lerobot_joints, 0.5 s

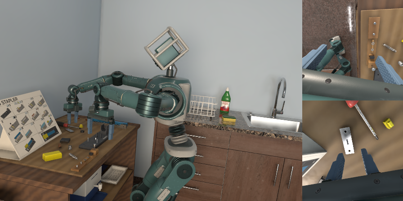R joints 97 22 -119 54 -68 73 -112, 607 -205 78, -1 1 -100, -65 -76 -1, 38. L joints 115 73 -108 126 -81 91 -69, 353 297 179, 0 0 -100, 86 -51 0, 110. Torso joints 386. Base. Camera 185 1453 577, -4 -98 -19, -100 3 9
{"right_j1.pos": 97.1, "right_j2.pos": 21.6, "right_j3.pos": -119.3, "right_j4.pos": 54.5, "right_j5.pos": -67.6, "right_j6.pos": 72.8, "right_j7.pos": -112.0, "right_grip.pos": 35, "left_j1.pos": 115.0, "left_j2.pos": 73.1, "left_j3.pos": -108.1, "left_j4.pos": 125.6, "left_j5.pos": -80.5, "left_j6.pos": 90.6, "left_j7.pos": -69.1, "left_grip.pos": 100, "t1.pos": 385.5, "forward.pos": 0.0, "left.pos": 0.0, "turn_left.pos": 0.0}

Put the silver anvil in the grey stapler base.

{"right_j1.pos": 92.0, "right_j2.pos": 17.2, "right_j3.pos": -118.7, "right_j4.pos": 44.6, "right_j5.pos": -67.6, "right_j6.pos": 71.8, "right_j7.pos": -113.5, "right_grip.pos": 35, "left_j1.pos": 114.9, "left_j2.pos": 73.3, "left_j3.pos": -108.1, "left_j4.pos": 125.6, "left_j5.pos": -80.6, "left_j6.pos": 90.5, "left_j7.pos": -69.1, "left_grip.pos": 100, "t1.pos": 385.7, "forward.pos": 0.0, "left.pos": 0.2, "turn_left.pos": 0.0}
